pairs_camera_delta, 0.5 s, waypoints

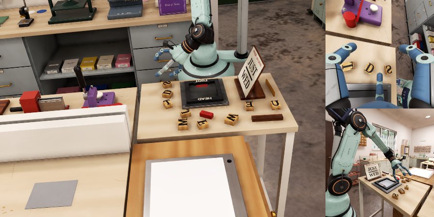R -1 -181 1642, -68 53 51, 28 -46 84, 105, tips 0 -66 147, 50 29 147, -50 29 147. Base. Camera 904, -10 -83 -55

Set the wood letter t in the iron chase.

position x=-2 y=+24 z=-10 rotation rx=-12.7 ry=+9.2 rz=+1.4 grip=-32 thumb thumb_x=+0 thumb_y=+17 thumb_z=+0 index index_x=-13 index_y=-8 index_z=+0 middle middle_x=+13 middle_y=-8 middle_z=+0 | base forward=+0 left=+0 turn_left=+0.0
